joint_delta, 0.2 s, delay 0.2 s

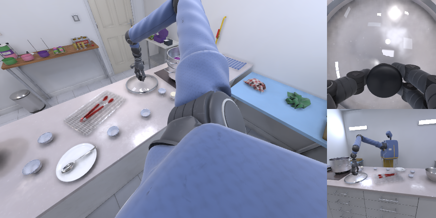R joints -49 120 18 81 -58 24 127, 709 -789 73, 0 0 -100, 93 -37 0, 27, tips 0 -26 176, 15 24 178, -15 24 177. Torso joints 751. Base. Head -62 48. Camera 94 -81 664, 31 -58 -75, -88 -47 0

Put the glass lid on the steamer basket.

R582516482502433532476485t500515495i500488496m500490497 B500500500 E501500
